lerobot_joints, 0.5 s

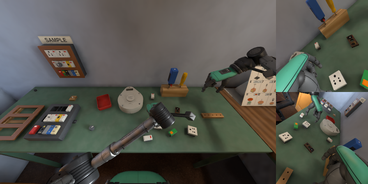R joints 76 59 -60 56 110 -95 -88, 522 -421 171, -2 -2 -100, 9 100 -2, 43, tips 15 7 125, 15 87 125, 7 44 74, -10 40 66, -22 39 59. L joints 28 -1 -57 111 -12 -101 50, 391 -99 91, -1 -1 -100, -100 7 0, 43, tips 15 -7 124, 15 -87 125, 6 -43 74, -10 -40 66, -21 -39 60. Torso joints 259. Base. Head 0 38. Camera 133 -1 536, 72 0 -70, 0 -100 0
{"right_j1.pos": 75.9, "right_j2.pos": 58.7, "right_j3.pos": -59.9, "right_j4.pos": 55.6, "right_j5.pos": 110.4, "right_j6.pos": -95.1, "right_j7.pos": -88.2, "right_grip.pos": 45, "right_thumb_x.pos": 14.8, "right_thumb_y.pos": 6.8, "right_thumb_z.pos": 124.7, "right_index_x.pos": 15.2, "right_index_y.pos": 86.5, "right_index_z.pos": 125.4, "right_middle_x.pos": 6.6, "right_middle_y.pos": 43.9, "right_middle_z.pos": 73.9, "right_ring_x.pos": -9.8, "right_ring_y.pos": 39.9, "right_ring_z.pos": 65.9, "right_little_x.pos": -21.5, "right_little_y.pos": 39.3, "right_little_z.pos": 59.4, "left_j1.pos": 27.9, "left_j2.pos": -1.2, "left_j3.pos": -57.0, "left_j4.pos": 111.0, "left_j5.pos": -11.6, "left_j6.pos": -100.9, "left_j7.pos": 50.4, "left_grip.pos": 45, "left_thumb_x.pos": 15.1, "left_thumb_y.pos": -6.5, "left_thumb_z.pos": 124.4, "left_index_x.pos": 15.0, "left_index_y.pos": -86.5, "left_index_z.pos": 125.2, "left_middle_x.pos": 6.4, "left_middle_y.pos": -43.3, "left_middle_z.pos": 74.3, "left_ring_x.pos": -9.7, "left_ring_y.pos": -40.1, "left_ring_z.pos": 66.4, "left_little_x.pos": -20.7, "left_little_y.pos": -39.1, "left_little_z.pos": 59.8, "t1.pos": 259.1, "forward.pos": 0.0, "left.pos": 0.0, "turn_left.pos": 0.0, "pan.pos": 0.1, "tilt.pos": 37.9}

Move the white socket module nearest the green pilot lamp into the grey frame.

{"right_j1.pos": 75.9, "right_j2.pos": 58.7, "right_j3.pos": -59.9, "right_j4.pos": 55.5, "right_j5.pos": 110.4, "right_j6.pos": -95.1, "right_j7.pos": -88.2, "right_grip.pos": 45, "right_thumb_x.pos": 15.2, "right_thumb_y.pos": 6.7, "right_thumb_z.pos": 124.7, "right_index_x.pos": 15.3, "right_index_y.pos": 86.6, "right_index_z.pos": 125.5, "right_middle_x.pos": 6.6, "right_middle_y.pos": 43.7, "right_middle_z.pos": 73.4, "right_ring_x.pos": -9.9, "right_ring_y.pos": 40.8, "right_ring_z.pos": 65.3, "right_little_x.pos": -21.3, "right_little_y.pos": 39.3, "right_little_z.pos": 59.4, "left_j1.pos": 29.8, "left_j2.pos": -1.6, "left_j3.pos": -59.7, "left_j4.pos": 107.6, "left_j5.pos": -10.4, "left_j6.pos": -99.1, "left_j7.pos": 53.9, "left_grip.pos": 45, "left_thumb_x.pos": 15.1, "left_thumb_y.pos": -6.6, "left_thumb_z.pos": 124.4, "left_index_x.pos": 14.9, "left_index_y.pos": -86.9, "left_index_z.pos": 125.3, "left_middle_x.pos": 6.3, "left_middle_y.pos": -44.1, "left_middle_z.pos": 73.8, "left_ring_x.pos": -9.8, "left_ring_y.pos": -40.2, "left_ring_z.pos": 66.8, "left_little_x.pos": -20.8, "left_little_y.pos": -39.2, "left_little_z.pos": 59.2, "t1.pos": 258.9, "forward.pos": 0.0, "left.pos": -0.1, "turn_left.pos": 0.0, "pan.pos": 0.0, "tilt.pos": 37.9}
